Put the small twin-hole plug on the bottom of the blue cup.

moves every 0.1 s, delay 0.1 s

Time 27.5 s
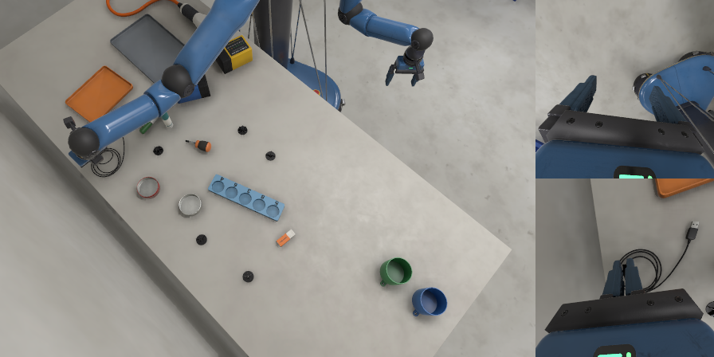C570 R355764369463590522565509575010e431730412 L632816470500600491400500503094e579781530

R518472488503482502500
R520478485504476502500
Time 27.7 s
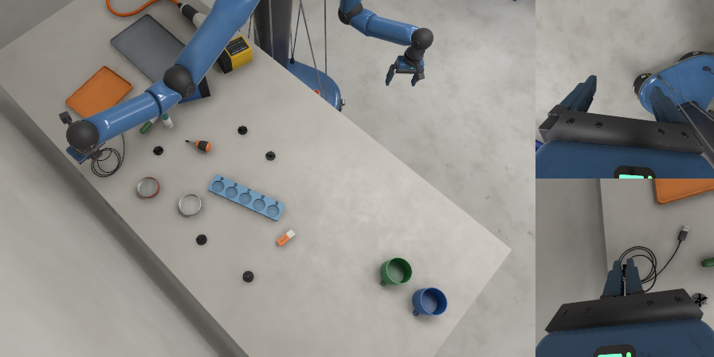C570 R360756366458589517553509584010e433732411 L632816470500600491400500502094e579781530

R523480483504474502500
R527480482504474503500
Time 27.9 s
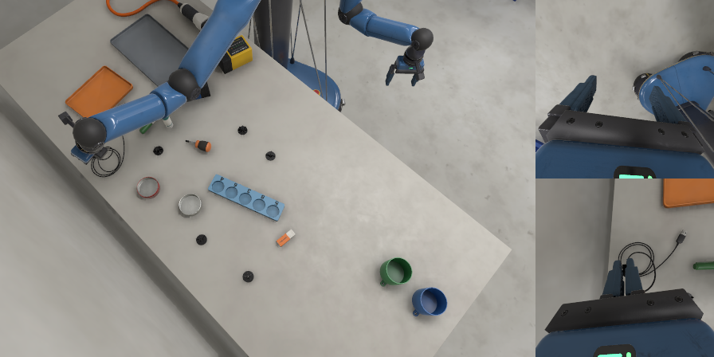C570 R363752363455588512539507592010e437736411 L632816470500600491400500502094e579781530

R530480480504474503500
R532481478504474503500
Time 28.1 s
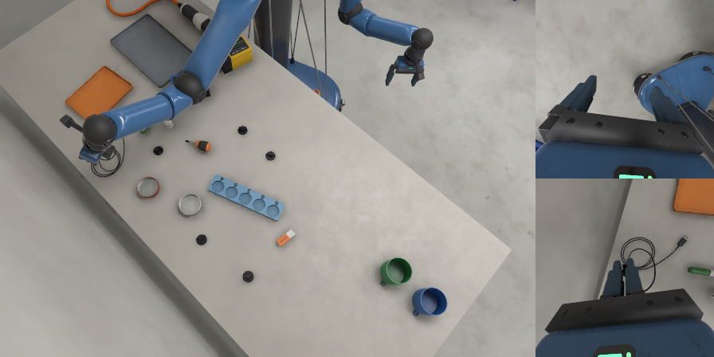C570 R369748359451587506520505598010e441738410 L632816470500600491400500502094e579781530

R534481476503474503500
R537482475503474502500
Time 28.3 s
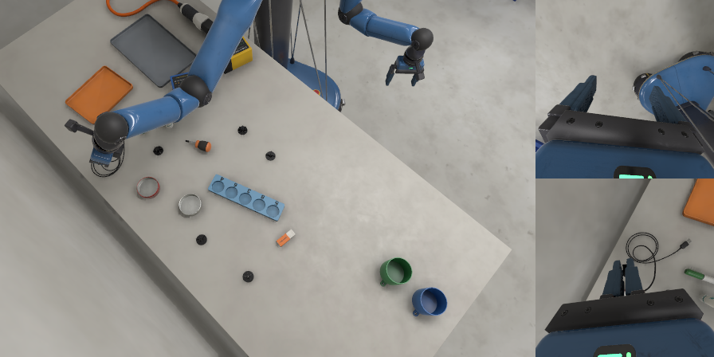C570 R377744353448586498500502600010e445740408 L632816470500600491400500502094e579781530

R540481474502476502500
R543482473500479502500
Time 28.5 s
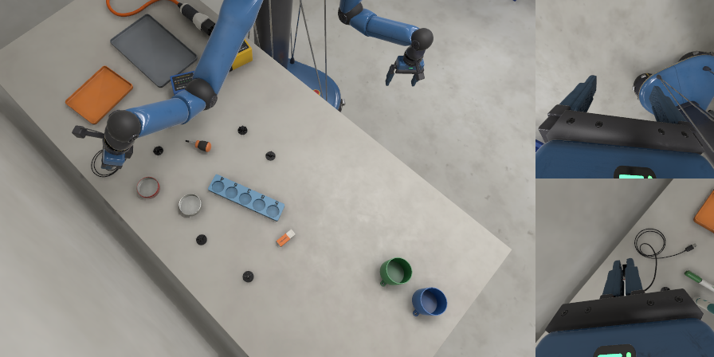C570 R385739348448585489480500598010e448740406 L632816470500600491400500502094e579781530

R544484472499482501500
R544485472499483501500
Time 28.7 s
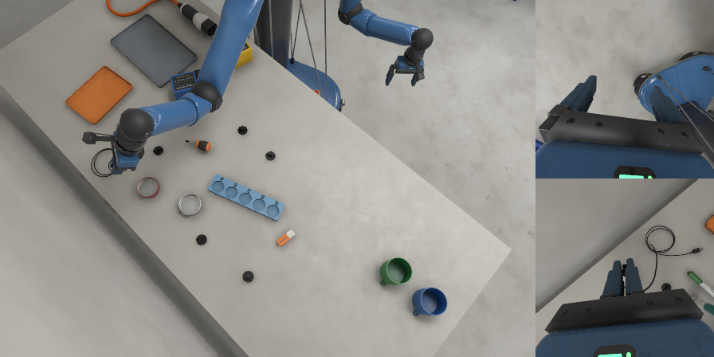C570 R395736342449584481466500594010e453740404 L632816470500600491400500502094e579781530

R544485472499483501500
R545486472499484501500
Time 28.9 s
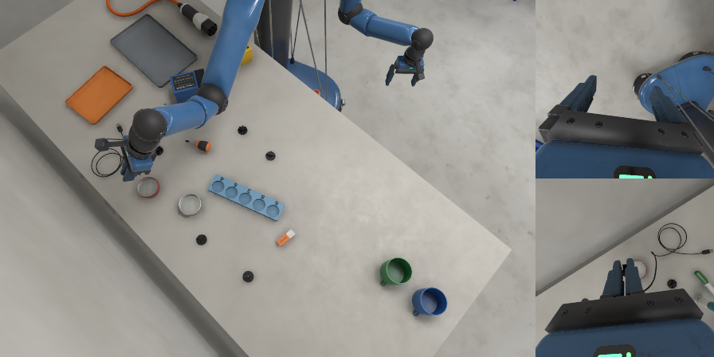C570 R407731334452583473451500587010e457740401 L632816470500600491400500502094e579781530

R545486473499484501500
R545487473499484501500
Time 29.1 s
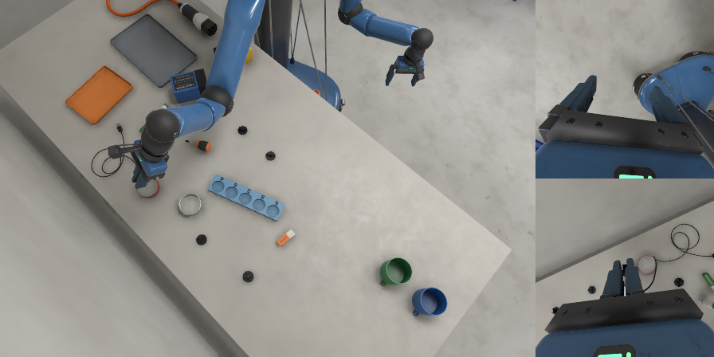C570 R415729329454583468443500582010e461738399 L632816470500600491400500502094e579781530

R546487474499484501500
R547487474499484501500
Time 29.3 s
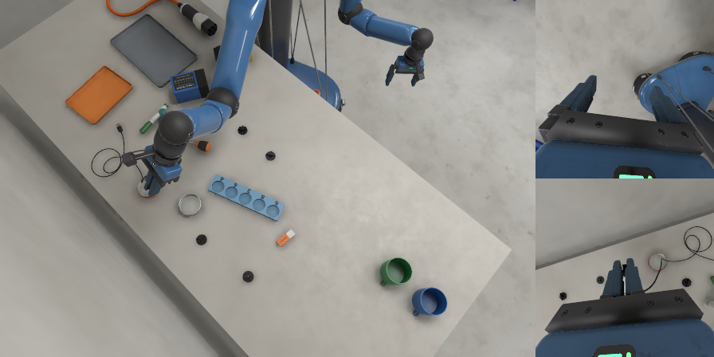C570 R425726323457582462433500575010e466737397 L632816470500600491400500502094e579781530

R547488475500485501500
R547488476501487500500
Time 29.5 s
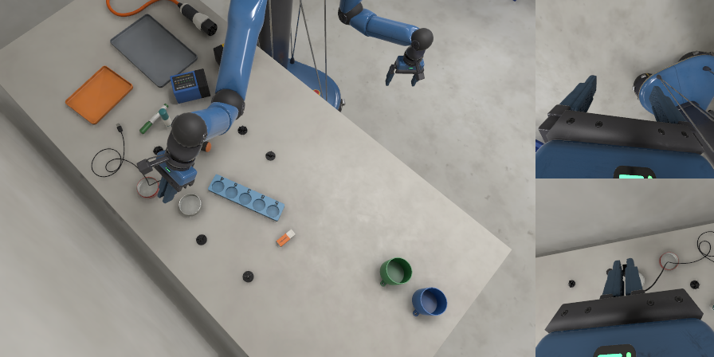C570 R435724317461582457425499566010e471735394 L632816470500600491400500502094e579781530

R548488477502489499500
R548489478502490498500
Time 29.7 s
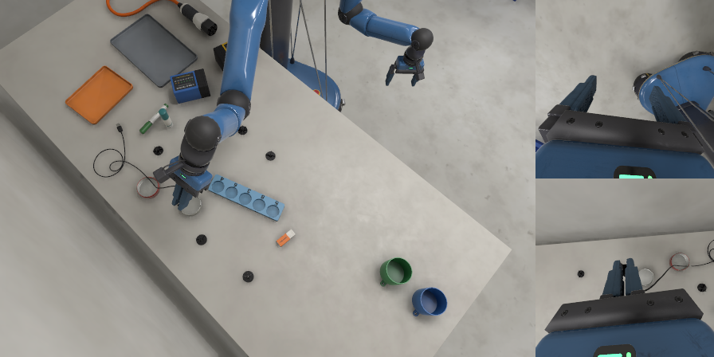C570 R446721312466582455419499559010e475731391 L632816470500600491400500502094e579781530

R548489479503491498500
R548488479503491498500
